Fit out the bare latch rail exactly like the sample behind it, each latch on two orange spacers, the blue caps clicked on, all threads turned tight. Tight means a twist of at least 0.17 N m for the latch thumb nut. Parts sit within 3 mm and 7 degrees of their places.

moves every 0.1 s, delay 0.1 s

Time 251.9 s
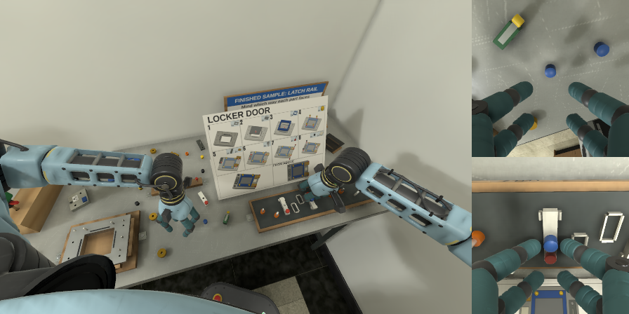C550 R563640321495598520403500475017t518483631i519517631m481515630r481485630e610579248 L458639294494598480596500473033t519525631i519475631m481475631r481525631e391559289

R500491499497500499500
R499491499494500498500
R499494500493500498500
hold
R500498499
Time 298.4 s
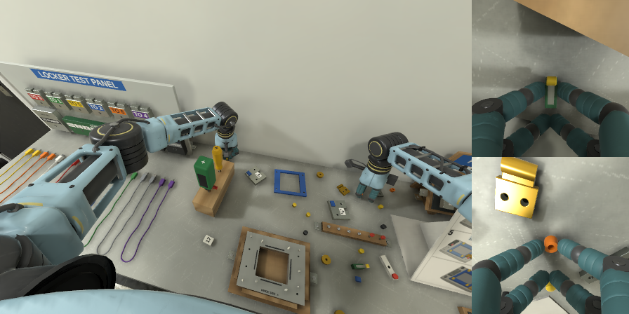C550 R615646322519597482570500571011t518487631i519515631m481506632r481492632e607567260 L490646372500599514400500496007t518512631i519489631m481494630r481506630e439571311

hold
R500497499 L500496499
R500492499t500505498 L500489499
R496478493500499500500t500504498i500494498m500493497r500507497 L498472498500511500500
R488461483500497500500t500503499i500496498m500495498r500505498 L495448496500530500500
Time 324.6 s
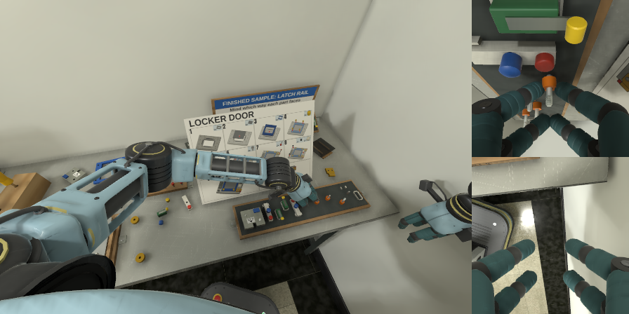C550 R622629286500600500599500513028t518478631i519522631m481521631r481478631e625555212 L560640321562577514478500598009t519512631i519487632m481493630r481507630e451581307

hold
hold
L500499500
hold
hold
hold
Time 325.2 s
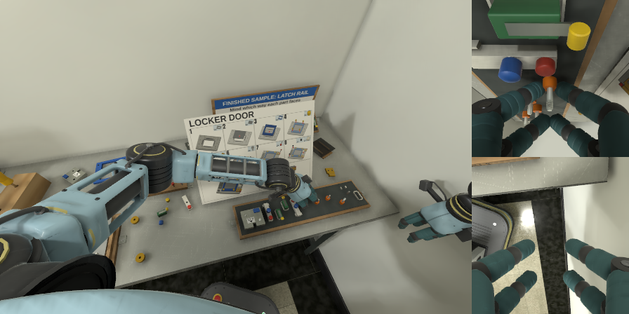C550 R622629286500600500599500513028t518478631i519522631m481521631r481478631e625555212 L560641321562577514478500598009t519512631i519487631m481493630r481507630e452582306

hold
hold
R489489497t500488500i500512500m500513500r500488500 Lt500498499i500503499m500501499r500498499
R478478495t500476500i500524500m500525500r500476500 L500498499t499500500i500499500m500501500r500501500
R463464492 Lt500502500i500498500m500498500r500502500
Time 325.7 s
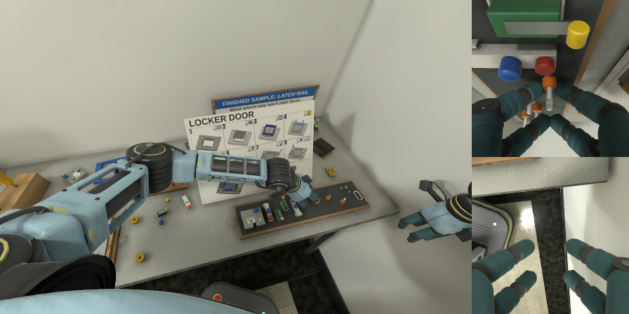C550 R622629286500600500599500513033t518475631i519524631m481524632r481476631e625554212 L560641321562577514478500598009t519512631i519487632m481493630r481507630e452582306

R452454489 L499497499t500505500i500496500m500496500r500504500
R446449487m500506499 L499496499t500507500i500494499m500491500r500509500
R443446487 L498493499t500504500i500497499m500491500
R443445486 L498487499i500499500m500493501r500507501
R444447487 L495480499
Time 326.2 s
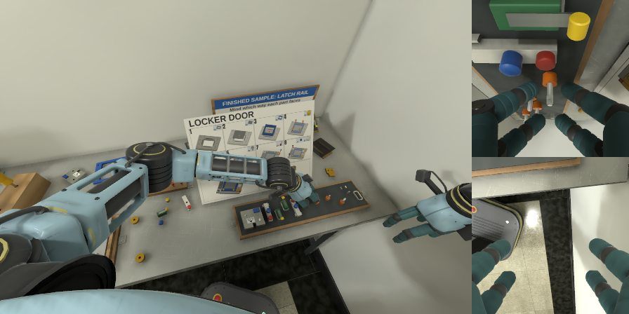C550 R603610282501600501599499513075t518454631i519545631m481546631r481455631e625552209 L561640321562577514478500598021t519518631i519481631m481486630r481514630e451581306

R452454488 L479473498
R462464490 L459469497
R476477494 L439468496e440483506
L428469494e429480500
L423471493e425477493
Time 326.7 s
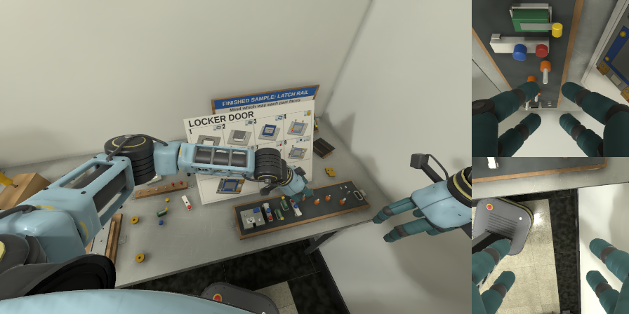C550 R585593278501600501599499513075t518454631i519546631m481546631r481454631e625550214 L550629320562577515478500597020t519518631i519481631m481482631r481518631e439577309

R498499498 L422472493e424475485
L422472493
L424472493
L434476494
L448482495
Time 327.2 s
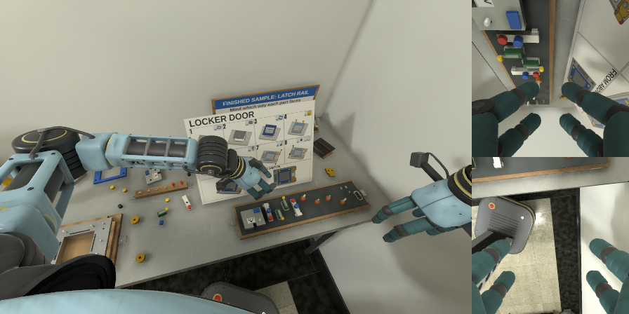C550 R584592278500600500599500513075t518454631i519546631m481546631r481454631e626550215 L521618318563577515477499597020t519518631i519481631m481482631r481518631e408567302

L468489497
R500500500
hold
L499499499
hold
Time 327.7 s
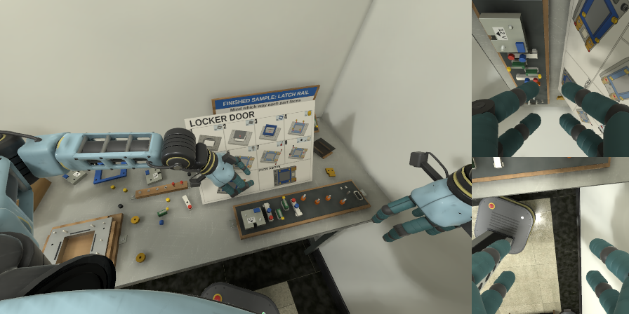C550 R585592278500600500599500513075t518454631i519546631m481546631r481454631e626550215 L505612317562577514478500597020t519518631i519481631m481482631r481518631e396562294

hold
hold
hold
B501503505
B502509514
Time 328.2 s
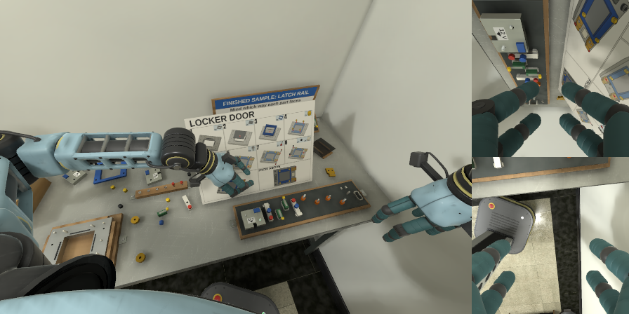C550 R585592278500600500599500513075t518454631i519546631m481546631r481454631e626550215 L505612317562577514478500598020t519518631i519481631m481482631r481518631e396562294

B502516524
B503523533
B504529542
B505535551
B505540558
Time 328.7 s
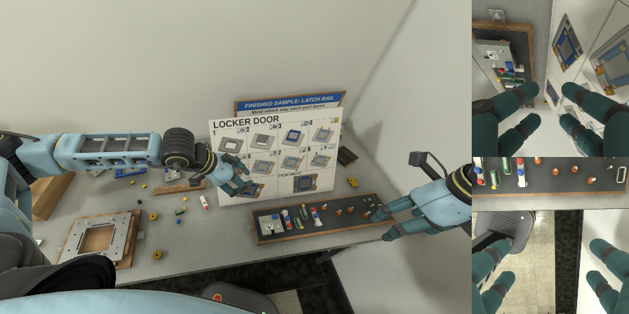C550 R584592278500600500599500513075t518454631i519546631m481546631r481454631e625550216 L504612317562577514478500598020t519518631i519481631m481482631r481518631e395562294

B506544564
B506547570
B506550575
B506553578
B506554580
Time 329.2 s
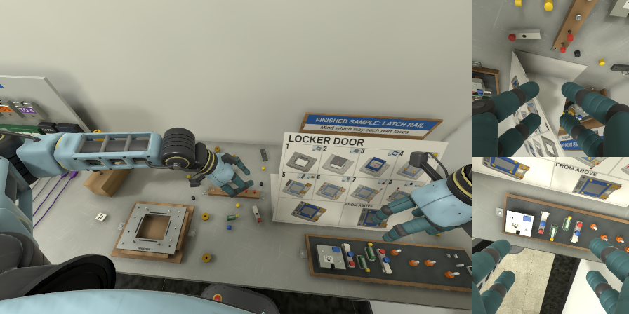C550 R584592278500600500599500513075t518454631i519546631m481546631r481454631e625550215 L504612317562577514478500598020t519518631i519481631m481482631r481518631e395562294

B506555580
B506554580
B505553578
B505551575
B506548571
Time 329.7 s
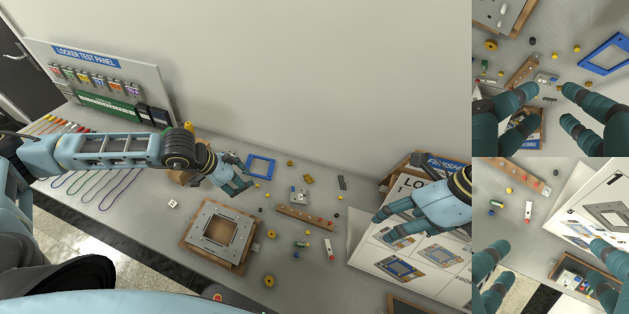C550 R584592278500600500599500513075t518454631i519546631m481546631r481454631e626550214 L505612317562577514478500598020t519518631i519481631m481482631r481518631e396562293

B506544566
L501500499 B505540560
B504535552
B504530544
B504524535
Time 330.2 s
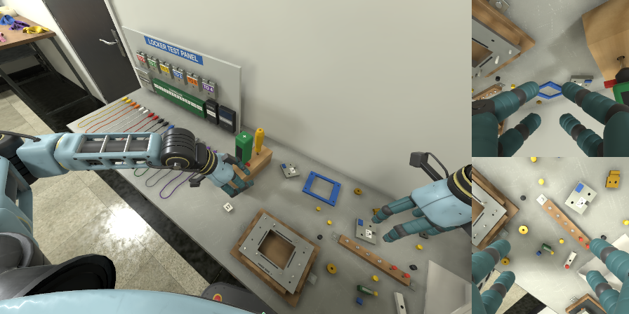C550 R585592278500600500599500513075t518454631i519546631m481546631r481454631e627550214 L505612317563577514478500598020t519518631i519481631m481482631r481518631e396562293

B503517526
B502510516
hold
hold
hold
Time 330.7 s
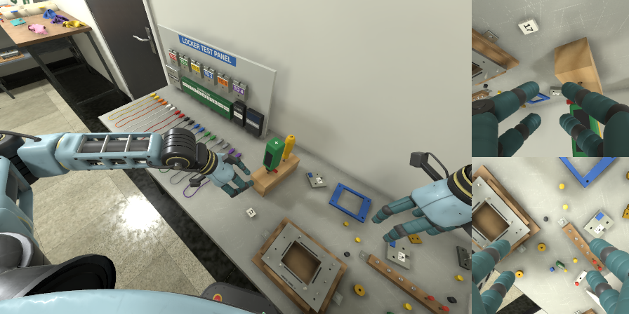C550 R585592278500600500599500513075t518454631i519546631m481546631r481454631e627550215 L505612317563577514478500598020t519518631i519481631m481482631r481518631e397562294

hold
hold
hold
R497500513
R496502527
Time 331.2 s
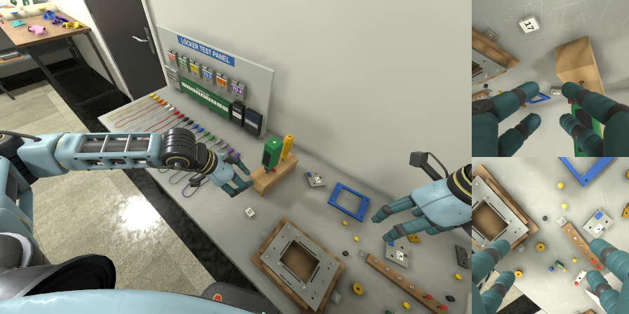C550 R585592278500600500599500513075t518454631i519546631m481546631r481454631e626550215 L505612317562577514478500598020t519518631i519481631m481482631r481518631e396562294

R493505546
R490509560
R488513568
R487517570
R488523569e475509558
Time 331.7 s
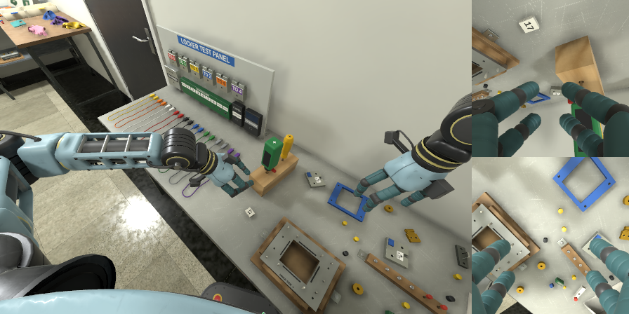C550 R582594294500600499599500513075t518454631i519546631m481546631r481454631e623553235 L505612317562577514478500597020t519518631i519481631m481482631r481518631e396562294

R488528567e472509553
R490535563e469511549
R490541560e467515543
R491548555e465517539
R492554549e464518534
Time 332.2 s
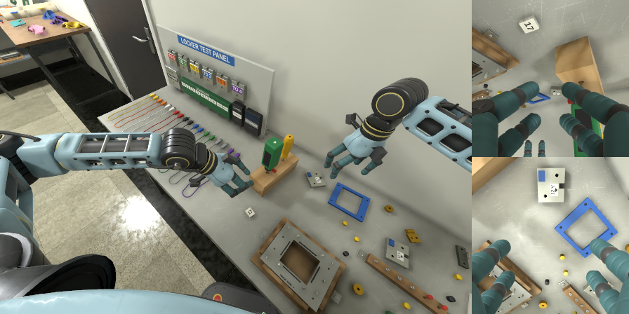C550 R578607325500600498599501513075t518454631i519546631m481546631r481454631e611558257 L505612317562577514478500597020t519518631i519481631m481482631r481518631e396562294

R494561540
R495564531
R497558520502501499500
R499546511
R500528505
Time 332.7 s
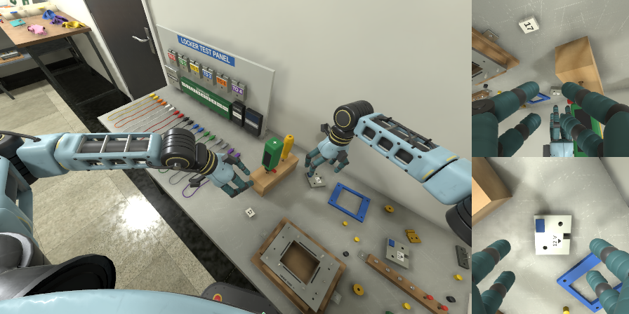C550 R575632341500600498599500513075t518454631i519546631m481546631r481454631e597567269 L505612317562577514478500598020t519518631i519481631m481482631r481518631e396562294

R500514501
hold
hold
hold
hold
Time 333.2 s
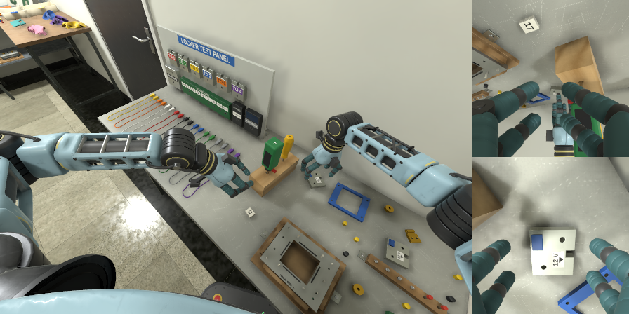C550 R575639343500600500599500512075t518454631i519546631m481546631r481454631e594570270 L505612317562577514478500598020t519518631i519481631m481482631r481518631e396562294

R502507499t500506500i500494500m500495500r500505500
R502515498
R503520498t500505500m500495500r500505500
R502520498501500501500t500505500i500495500m500495500r500505500
R501516499t500505500i500495500m500495500r500505500
R500511499t500505500i500495500m500495500r500505500
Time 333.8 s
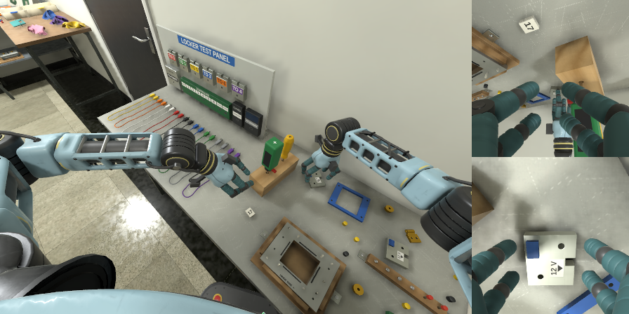C550 R576644343500600500599500512064t518460631i519540631m481541631r481459631e593572270 L505612317562577514478500598020t519518631i519481631m481482631r481518631e396562294

Rt500505500i500495500m500495500r500505500
Rt500505500i500495500m500495500r500505500
Rt501500500i500499500m500495500r500505500
Rt500499500m500499500r500501500
Rt500508499i500488498m500489498r500511498
R500499498t500516497i500477495m500478495r500522495
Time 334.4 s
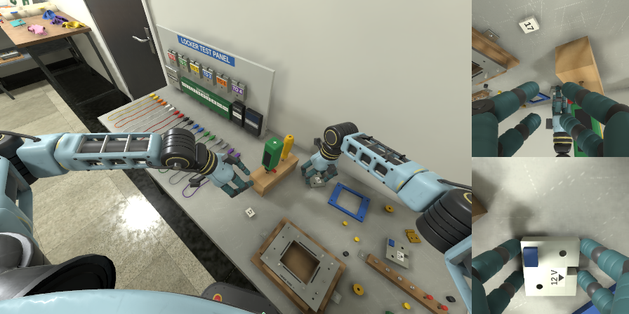C550 R576648343500600501599500512052t519466631i519535631m481535631r481466631e592574270 L505612317562577514478500598020t519518631i519481631m481482631r481518631e396562294

R500493498t500522495i500469491m500469491r500531491
R500483497
R500461491t500520495i500469491e518482495
R500440482
R501429468
R502428455
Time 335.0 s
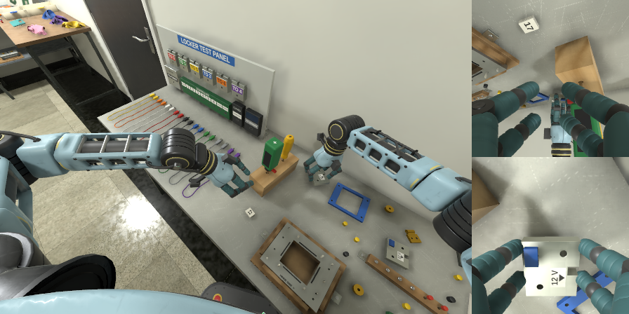C550 R576638341500600501599500512049t519468631i519534631m481534631r481468631e598569267 L505612317562577514478500598020t519518631i519481631m481482631r481518631e396562293

R504435444499500500500
R508442435
R513451429e537480451
R518458425e535480443
R523465423e532481434
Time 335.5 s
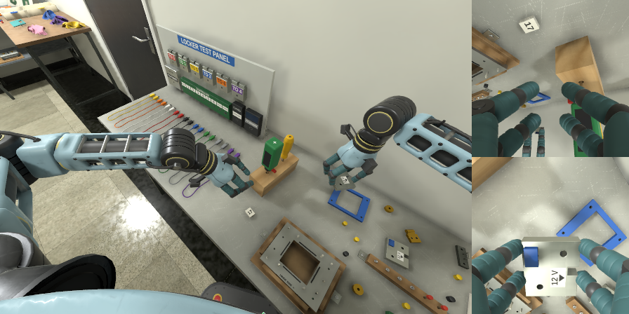C550 R578611319500600502599500512049t519468631i519534631m481534631r481468631e615560251 L505612317562577514478500598020t519518631i519481631m481482631r481518631e396562294

R527471422
R531477421
R534482421
R537487422
R540491423
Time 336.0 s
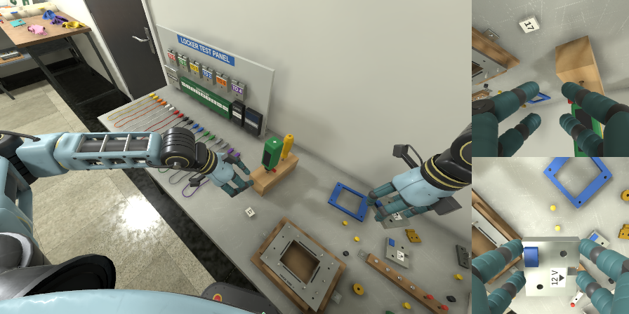C550 R589599287500600502599500512049t519468631i519534631m481534631r481468631e626552219 L504612317562577514478500598020t519518631i519481631m481482631r481518631e395562294

R543495424
R545497425
R546499427
R548499428e449490428
R549499429499499500500e447495439
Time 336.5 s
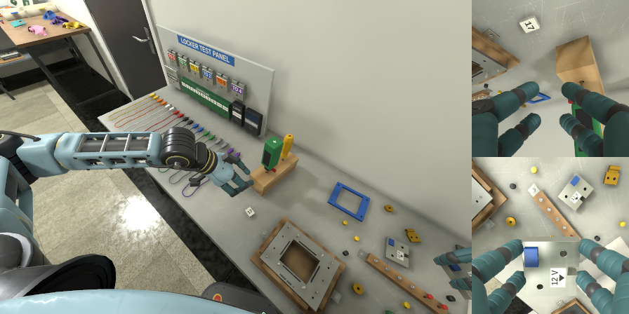C550 R607597256500600501599500512049t519468631i519534631m481534631r481468631e615544179 L505612317562577514478500598020t519518631i519481631m481482631r481518631e395562294

R551499429499497500500e448498449
R552500429499492500500e454500462
R552500429499487499500e460502471
R553500429499484499500
R553499430499482499500
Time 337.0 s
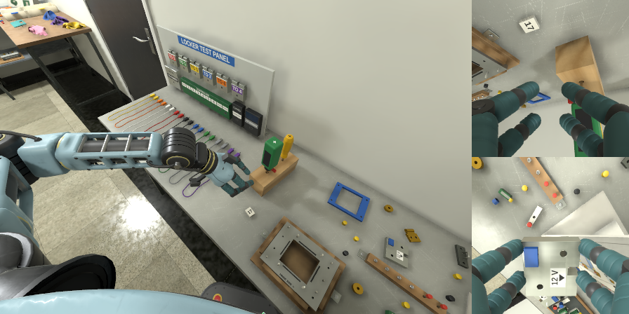C550 R629598227499600501598501519049t519468631i519534631m481534631r481468631e594544159 L505612317562577514478500598020t519518631i519481631m481482631r481518631e396562295

R553500430499482499500
R553501430500482499500e493504496
R552504429500482499500
R552507429499482499500
R550512429499482499500
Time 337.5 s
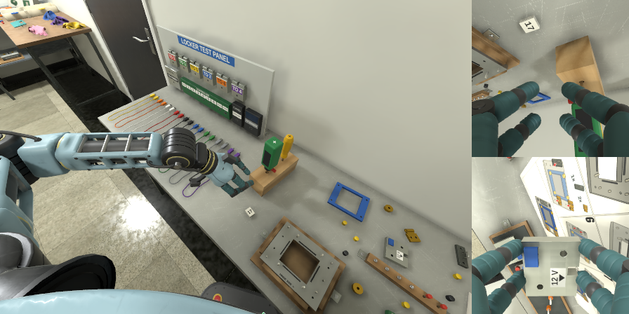C550 R651599199499600502590500544049t519468631i519534631m481534631r481468631e588545155 L505612317562577514478500598020t519518631i519481631m481482631r481518631e396562295

R548516429499482498500
R544522428499482498500
R539527428499482498500
R532534429499485498500
R525540430498489499500
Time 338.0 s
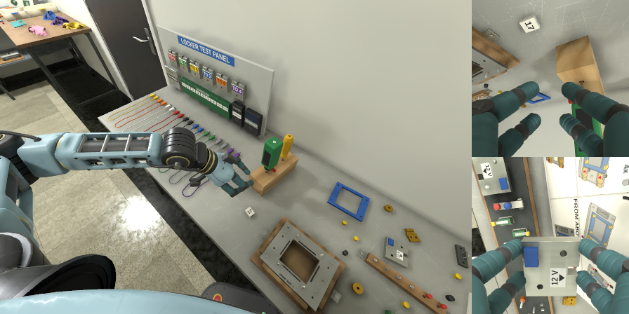C550 R671607169499600502575500566049t519468631i519534631m481534631r481468631e596548159 L505612317562577514478500598020t519518631i519481631m481482631r481518631e395562295

R515550435498493499500
R506556443
R500554459
R498545475
R498528488
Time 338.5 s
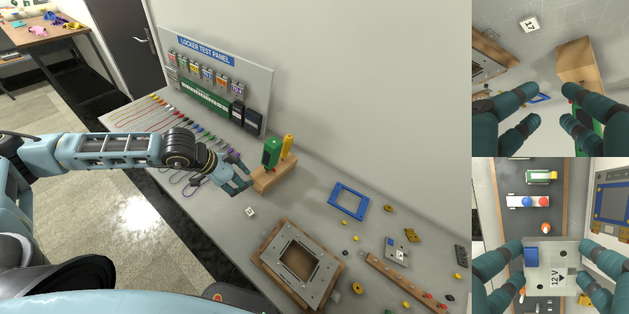C550 R677628144499600502568500573049t519468631i519534631m481534631r481468631e607560171 L504612318562577514478500598020t519518631i519481631m481482631r481518631e395562295

hold
R499503498
hold
hold
hold
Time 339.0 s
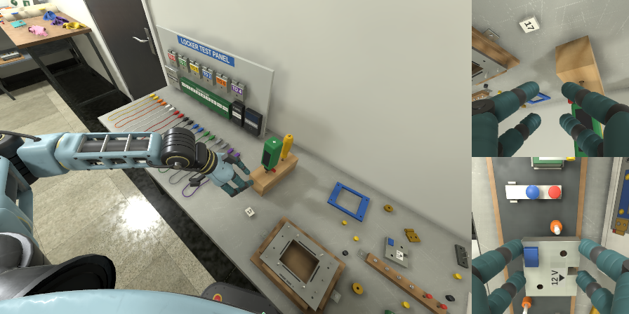C550 R677635141499600501568500573049t519468631i519534631m481534631r481468631e612564177 L504612317562577514478500598020t519518631i519481631m481482631r481518631e395562295

R498499500
R496499501
R494498502
R492497502
R491497503
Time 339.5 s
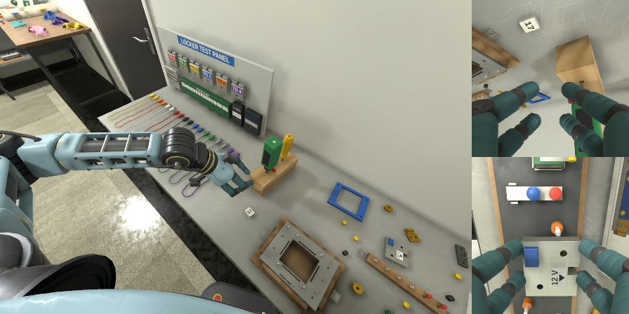C550 R676636141499600500568501573049t519468631i519534631m481534631r481468631e609564174 L504612317562577514478500598020t519518631i519481631m481482631r481518631e395562295

R491497503
R492498503
R493499503
R495501502
R497503501
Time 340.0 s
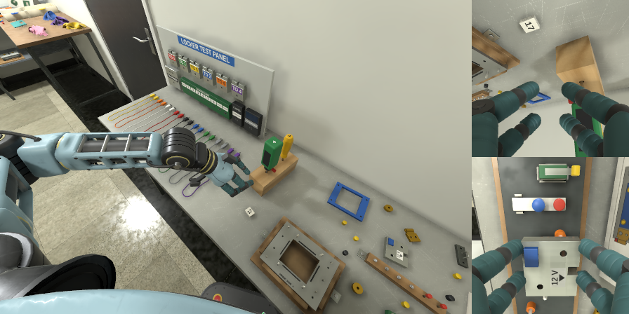C550 R673635143499600500568500573049t519468631i519534631m481534631r481468631e603563167 L504612318562577514478500598020t519518631i519481631m481482631r481518631e395562295

R498505500
R499506500
R499507500
R499506500
R499506500
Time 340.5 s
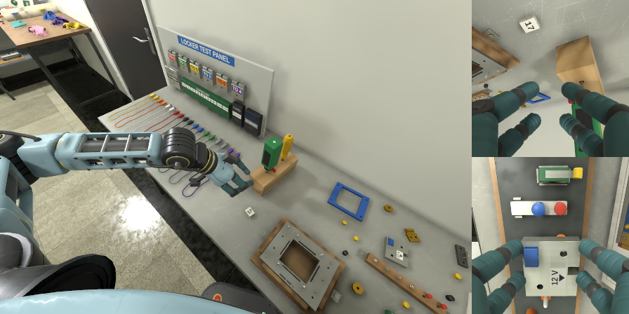C550 R673638143499600500568500573049t519468631i519534631m481534631r481468631e603564167 L504612317562577514478500598020t519518631i519481631m481482631r481518631e395562295

R499506500
R499506500
R499505500
R499503500
hold
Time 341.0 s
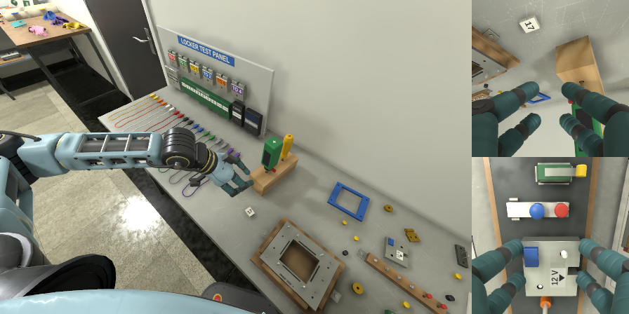C550 R673641143499600500568500573049t519468631i519534631m481534631r481468631e604566169 L504612317562577514478500598020t519518631i519481631m481482631r481518631e395562295

hold
Rt500517496i501472492m501472492r501526492
R499499499t500508499i500487498m500487498r500512498
R499498499t500499500i500501500m500501500r500499500
R499497500t500497500i500503500m500503500r500497500
R499496500t500496500i500504500m500504500r500496500
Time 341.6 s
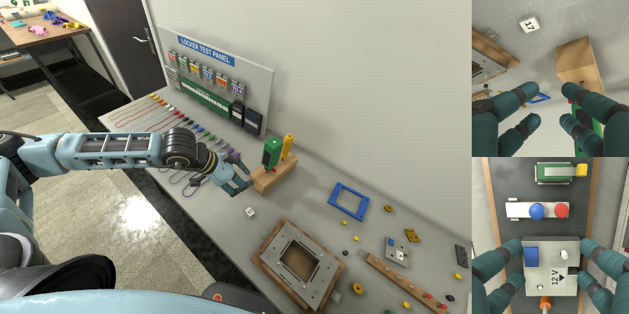C550 R673641143499600500568500573053t519466631i519536631m481535631r481466631e604566169 L505612317562577514478500598020t519518631i519481631m481482631r481518631e396562295

R499492500t500494500i500505500m500505500r500494500
R499479502500498499500i500503500m500503500
R499465505500495499500r500497500
R501446513499491499500t500499500
R502433523499488499500
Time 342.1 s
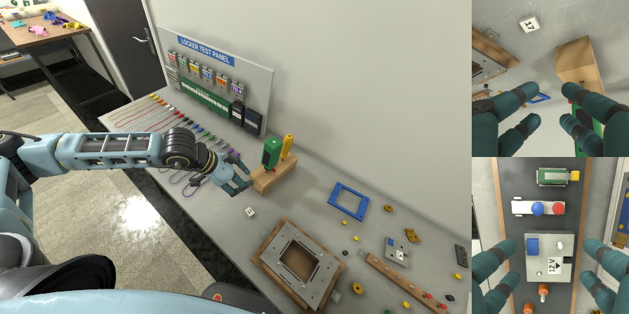C550 R673633144500600500566500575063t519460631i519540631m481539631r481460631e602563166 L504612318562577514478500598020t519518631i519481631m481482631r481518631e395562295

R502428535499486499500
R501430546499484499500
R497436555500484499500e491468494
R492442562500484499500e490472495
R484449567500484499500
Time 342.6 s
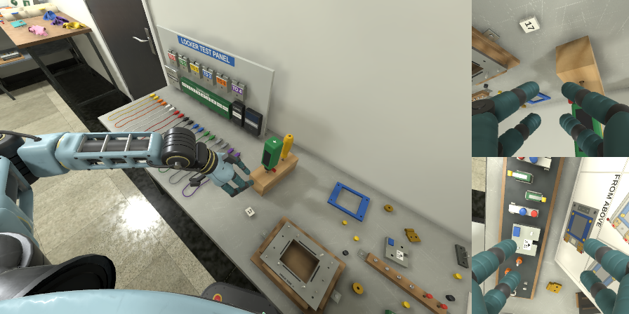C550 R674604161502600498549500587063t519460631i519540631m481539631r481460631e597548160 L505612317562577514478500598020t519518631i519481631m481482631r481518631e396562295

R478454570500484498500
R470460570500484498500
R464465571500484499500
R457471569500484499500
R452477569501484499500
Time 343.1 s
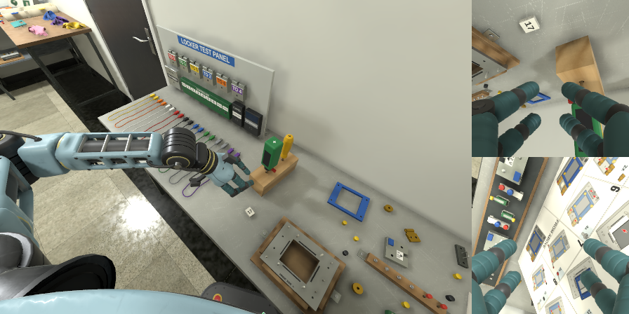C550 R664587190506600497528501596063t519460631i519540631m481539631r481460631e593541158 L505612317562577514478500598020t519518631i519481631m481482631r481518631e396562295

R449482568501484499500
R447485567501484500500
R446489567501484500500e512501507
R445493568501484500500e520503513
R447498569501484499500
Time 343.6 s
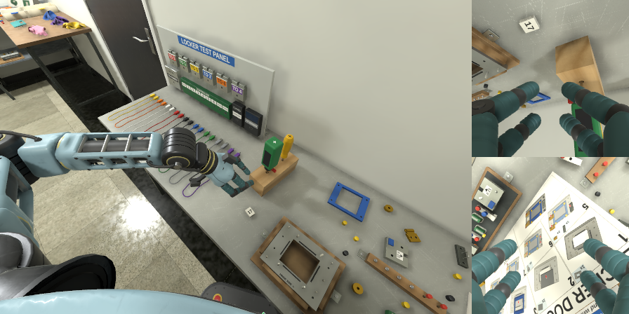C550 R644580219509600499505501600063t519460631i519540631m481539631r481460631e593538159 L505612317562577514478500598020t519518631i519481631m481482631r481518631e396562295

R449502570501484499500
R453506572501483499500
R457510574501483499500
R463514576502484499500
R468517578502484500500
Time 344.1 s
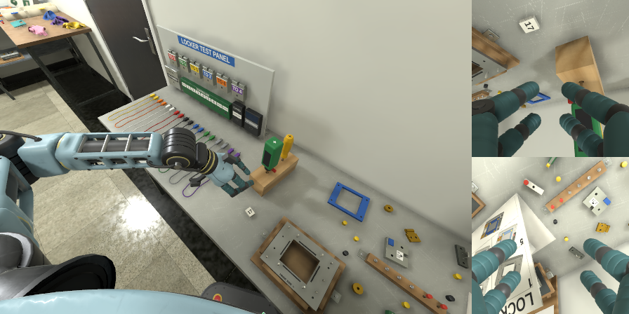C550 R625582249512599500482502598063t519460631i519540631m481539631r481460631e608539171 L505612317562577514478500598020t519518631i519481631m481482631r481518631e396562295

R478522579502484500500
R488527580502484499500
R500533578502484499500
R509538575502484498500
R516544570502484498500
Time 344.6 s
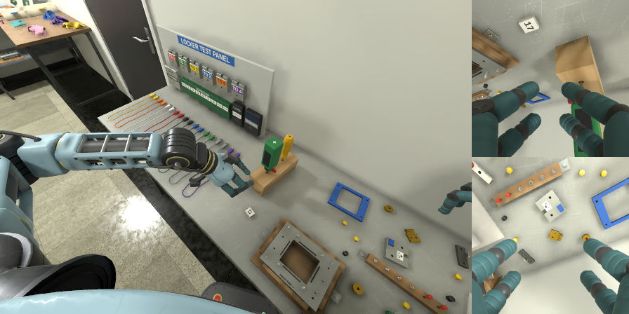C550 R619593281512599504460501592063t519460631i519540631m481539631r481460631e624547201 L505612317562577514478500598020t519518631i519481631m481482631r481518631e396562294

R521550564503484498500e500527553
R525556557503484498500e496525546
R527562550503484497500e494522540
R525568540503483497500e492524534
R521572531503484497500
